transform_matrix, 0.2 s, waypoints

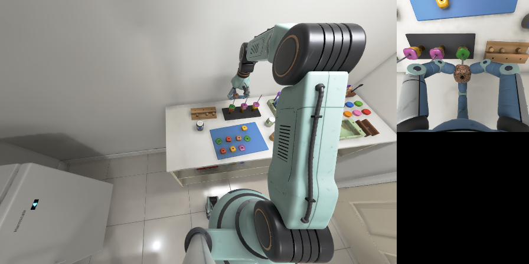R 589 1 165, 0 0 -100, 38 93 0, 30, tips 0 -24 132, 20 10 132, -20 11 132. Base. Camera 35 211 731, 49 0 -87, 1 -100 0
matrix: -0.926 0.377 0.003 0.589 0.377 0.926 -0.001 0.001 -0.003 0.000 -1.000 0.165; gripper: 0.030; thumb: 0.000 -0.024 0.132; index: 0.020 0.010 0.132; middle: -0.020 0.011 0.132
base: 0.000 0.000 0.000

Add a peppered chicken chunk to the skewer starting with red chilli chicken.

matrix: -0.926 0.377 0.003 0.589 0.377 0.926 -0.001 0.001 -0.003 0.000 -1.000 0.154; gripper: 0.015; thumb: 0.000 -0.022 0.131; index: 0.017 0.007 0.130; middle: -0.017 0.008 0.131
